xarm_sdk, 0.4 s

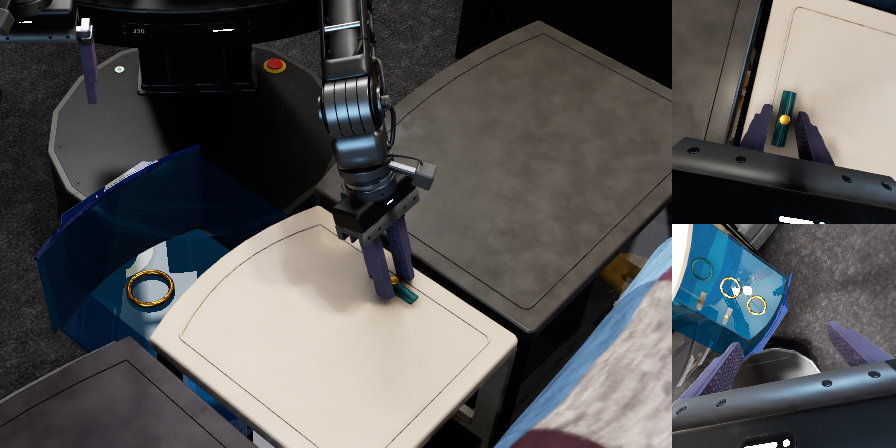R 545 -170 806, 0 0 -100, 0 -100 0, 110. L 732 275 631, 24 24 -94, 70 -71 0, 32. Camera 1672 71 1756, -68 9 -73, 9 100 4
right.set_servo_cartesian([544.8, -169.8, 806.4, 180.0, 0.1, 0.0])
right.set_gripper_position(850)
left.set_servo_cartesian([732.2, 274.7, 631.3, 179.9, -20.0, 44.8])
left.set_gripper_position(247)

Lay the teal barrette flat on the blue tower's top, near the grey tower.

right.set_servo_cartesian([544.9, -169.8, 806.4, 180.0, 0.0, 0.0])
left.set_servo_cartesian([720.4, 268.3, 668.2, 180.0, -20.0, 44.8])
left.set_gripper_position(541)
